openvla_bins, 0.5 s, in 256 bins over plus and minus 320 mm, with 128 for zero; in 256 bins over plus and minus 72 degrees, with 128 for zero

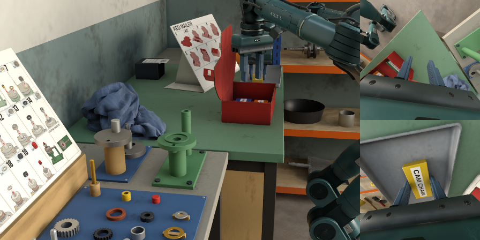R 342 -190 1950, 6 84 53, -99 -3 16, 44. L 205 -127 1270, 3 94 35, -91 17 -38, 37. Base. Camera 523, -3 -94 -34

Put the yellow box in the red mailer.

120 115 88 127 88 113 89 128 128 128 128 128 128 86 128 128 128
